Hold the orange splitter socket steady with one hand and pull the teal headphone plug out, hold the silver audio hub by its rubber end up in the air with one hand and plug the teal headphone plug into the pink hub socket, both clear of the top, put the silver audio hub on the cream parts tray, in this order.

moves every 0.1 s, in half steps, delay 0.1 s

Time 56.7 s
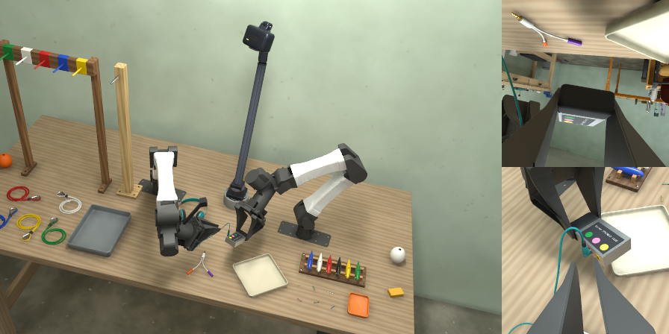C539 R508835579580554528540487409016 L527847584447554434577498436043

R526456576504498498500 L564504430519488491500
R524462569502498497500 L557508433524486488500
R518472553502500497500 L552516439526486484500
R509484531 L547534453519490487500
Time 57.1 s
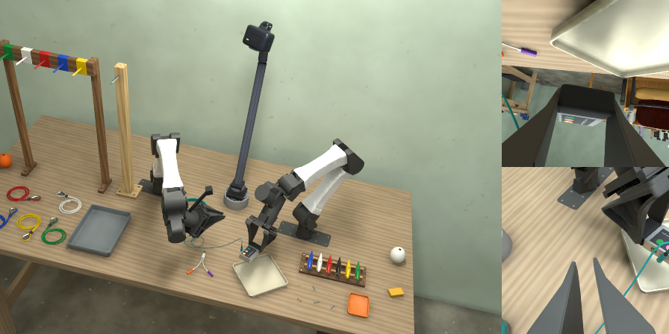C539 R513829592579553530541490409016 L540852571459568440582499443043

L543546465510494493500
L528534478502498497500
L513522489
hold
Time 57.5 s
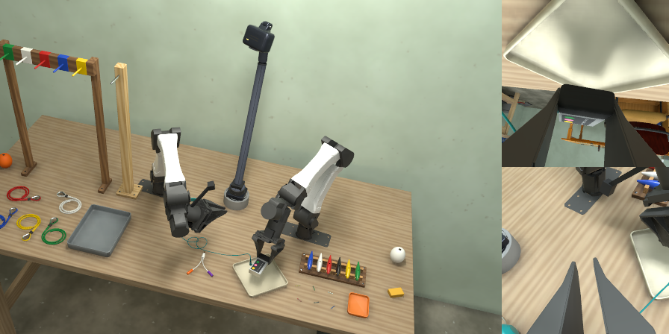C539 R513829594579553531541491409016 L546858566464574443584499446043

R504490505 L500504497500500500500
hold
hold
L496528502
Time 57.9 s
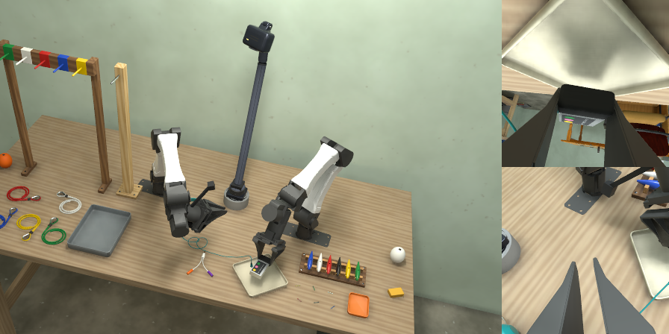C539 R513829594579553531541491409016 L547859566465575443584498446043

L496552505
L498562506
L496548502
L495532496
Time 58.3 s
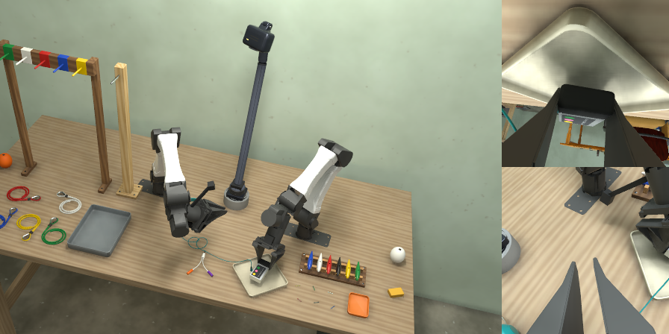C539 R513829594579553531541491409016 L547867567465575444584498445043

L496524495
L500520500
L504518505
hold
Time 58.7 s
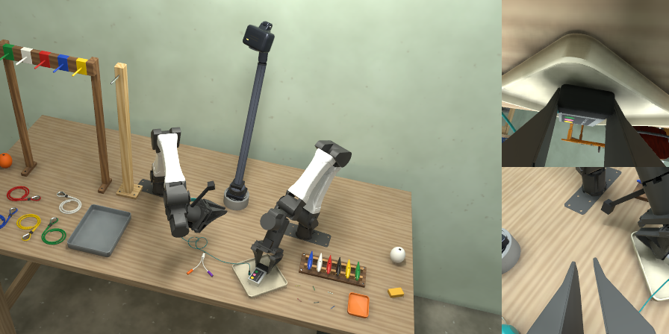C539 R513829594579553531541491409016 L545869566463572442584499445043

hold
L504510505501500498515
L499502502500500500500
L499502502
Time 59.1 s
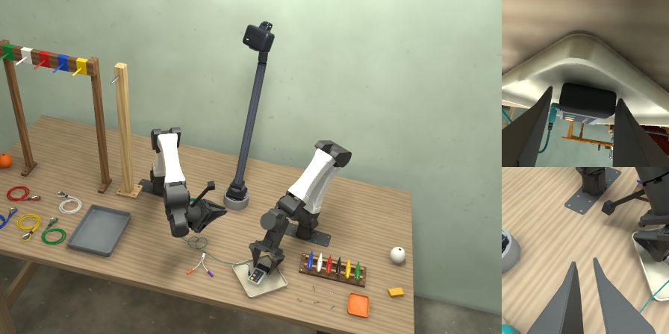C539 R513829594579553531541491409016 L545869565463572442584499445058

L500500503
L502486507
L504468508
L506452509
L505440506
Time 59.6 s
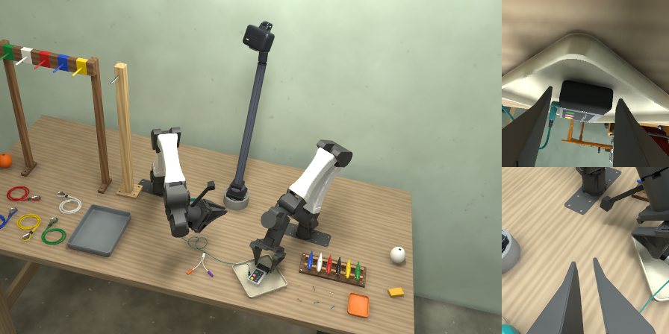C539 R513829594579553531541491409016 L546866567464573443584499445058

L505424511
L505414514
L507416515
L509434511
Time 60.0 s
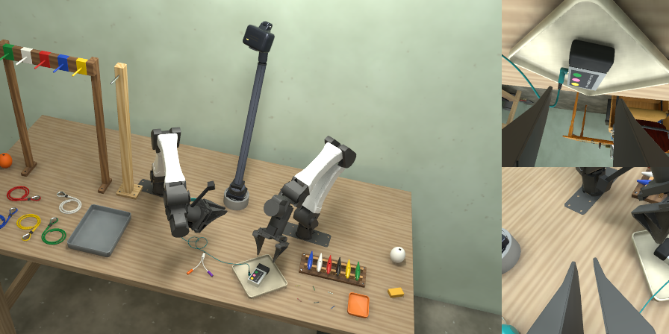C539 R513829594579553531541491409016 L547852569463573442584499445058

L507458508
hold
hold
hold
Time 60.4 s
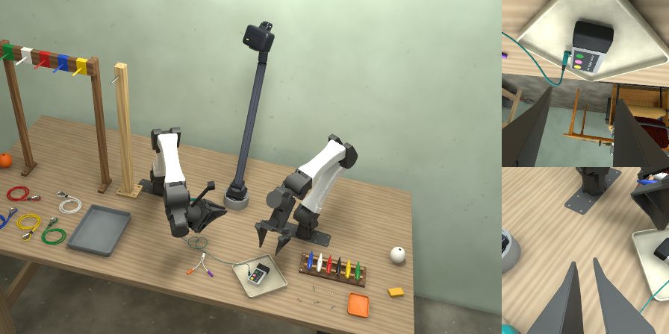C539 R513829594579553531541491409016 L549848570463573443584499445058

hold
hold
hold
hold
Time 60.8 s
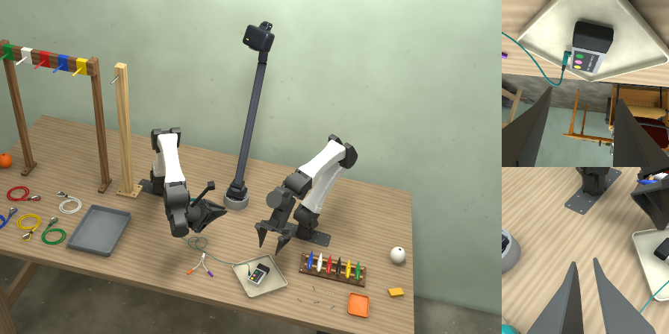C539 R513829594579553531541491409016 L549848570463573443584499445058

hold
hold
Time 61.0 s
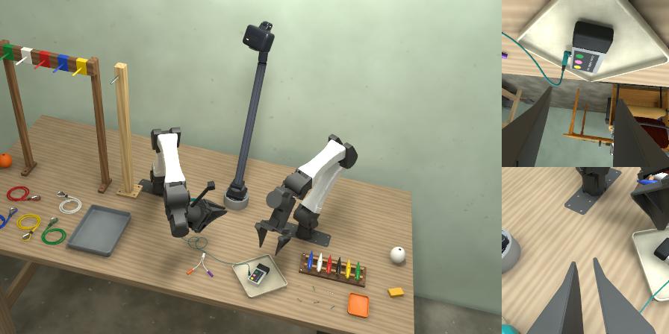C539 R513829594579553531541491409016 L549848570463573443584499445058

hold
hold
hold
L498490499
done
